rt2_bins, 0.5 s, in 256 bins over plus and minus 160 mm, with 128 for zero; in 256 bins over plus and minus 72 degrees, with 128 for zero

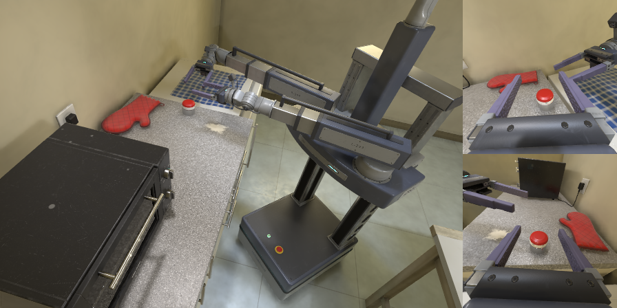R 444 -580 1040, 74 62 -26, 65 -76 0, 80. L 465 -482 1075, 50 -86 -11, -87 -50 -3, 80. Camera 965 468 1722, -44 -57 -69, -85 52 11

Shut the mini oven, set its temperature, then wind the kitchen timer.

0 128 127 128 128 128 128 0 126 126 129 127 129 128 0
